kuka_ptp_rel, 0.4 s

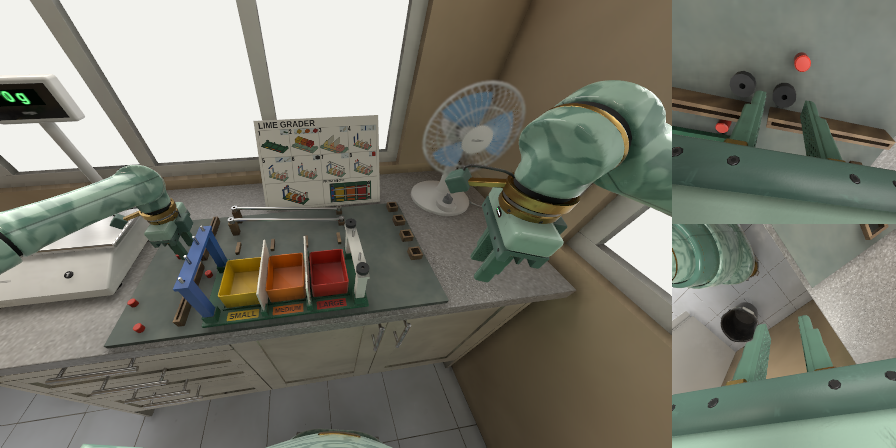R joints 87 55 -67 129 -132 134 128, 353 -223 234, 1 0 -100, 97 -24 1, 31. L joints 75 59 -80 78 111 -97 -31, 503 426 57, 0 0 -100, 98 18 0, 38. Torso joints 401. Base. Camera 128 4 532, 72 3 -69, 4 -100 0

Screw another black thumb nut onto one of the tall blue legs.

L: PTP_REL {A1 -2.40, A2 -1.22, A3 0.06, A4 -1.85, A5 -2.23, A6 3.11, A7 -1.85}
